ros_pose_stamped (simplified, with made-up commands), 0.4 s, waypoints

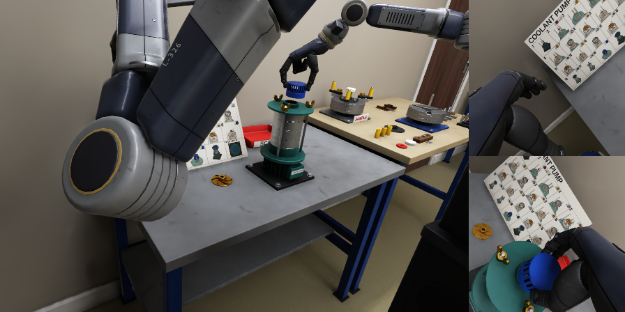R 516 -136 308, 0 0 -100, 73 68 0, 49, tips 15 15 124, 24 80 125, 5 80 125, -10 42 56, -22 41 51. L 383 330 336, 0 0 -100, -100 0 0, 96, tips 15 12 123, 21 -106 124, 4 -106 125, -13 -107 122, -28 -104 102. Base. Camera -222 424 491, 80 -40 -43, -41 -91 8
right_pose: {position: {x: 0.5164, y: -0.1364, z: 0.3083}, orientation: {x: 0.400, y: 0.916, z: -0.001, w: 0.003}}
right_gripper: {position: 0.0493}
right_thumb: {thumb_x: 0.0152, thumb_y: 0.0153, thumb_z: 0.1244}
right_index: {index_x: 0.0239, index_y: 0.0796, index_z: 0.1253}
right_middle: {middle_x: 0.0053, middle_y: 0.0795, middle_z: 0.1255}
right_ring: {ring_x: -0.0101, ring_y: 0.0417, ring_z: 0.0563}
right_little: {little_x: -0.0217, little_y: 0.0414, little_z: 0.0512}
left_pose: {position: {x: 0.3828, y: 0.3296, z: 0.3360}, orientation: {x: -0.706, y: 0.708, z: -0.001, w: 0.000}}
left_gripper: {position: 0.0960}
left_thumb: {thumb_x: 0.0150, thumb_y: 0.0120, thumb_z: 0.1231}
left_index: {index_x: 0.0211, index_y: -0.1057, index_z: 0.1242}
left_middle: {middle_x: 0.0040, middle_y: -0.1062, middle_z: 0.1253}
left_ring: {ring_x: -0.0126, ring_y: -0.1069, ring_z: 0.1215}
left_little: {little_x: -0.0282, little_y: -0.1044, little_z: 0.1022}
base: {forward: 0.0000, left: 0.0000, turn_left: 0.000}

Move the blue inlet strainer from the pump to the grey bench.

right_pose: {position: {x: 0.4692, y: -0.2122, z: 0.3142}, orientation: {x: 0.404, y: 0.915, z: -0.002, w: 0.003}}
right_gripper: {position: 0.0343}
right_thumb: {thumb_x: 0.0202, thumb_y: 0.0674, thumb_z: 0.1023}
right_index: {index_x: 0.0210, index_y: 0.0506, index_z: 0.1183}
right_middle: {middle_x: 0.0052, middle_y: 0.0515, middle_z: 0.1155}
right_ring: {ring_x: -0.0106, ring_y: 0.0433, ring_z: 0.0556}
right_little: {little_x: -0.0215, little_y: 0.0419, little_z: 0.0508}
left_pose: {position: {x: 0.3825, y: 0.3288, z: 0.3363}, orientation: {x: -0.706, y: 0.708, z: -0.002, w: 0.001}}
base: {forward: 0.0001, left: -0.0001, turn_left: 0.000}
